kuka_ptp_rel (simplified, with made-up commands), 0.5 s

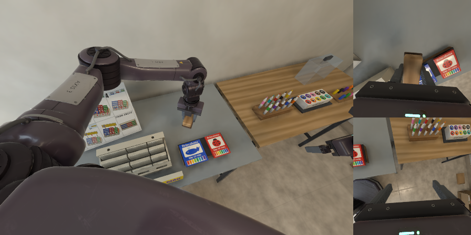R joints 61 80 -60 107 -72 -14 78, 510 -401 293, 38 0 -92, 52 -82 22, 110. L joints 82 24 -101 76 -74 -4 145, 531 110 168, 0 0 -100, 4 -100 0, 43. Torso joints 872. Base. Head 21 55. Camera 126 19 771, 53 21 -82, 36 -93 -1

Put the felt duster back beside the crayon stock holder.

R: PTP_REL {A1 -0.19, A2 0.38, A3 -0.05, A4 -0.21, A5 0.46, A6 0.37, A7 -0.47}
L: PTP_REL {A1 0.04, A2 -0.40, A3 0.01, A4 -0.09, A5 -0.18, A6 -0.08, A7 0.32}
L: GRIP(33.2)
SET_base({forward -79.9, left 105.8, turn_left 13.97})
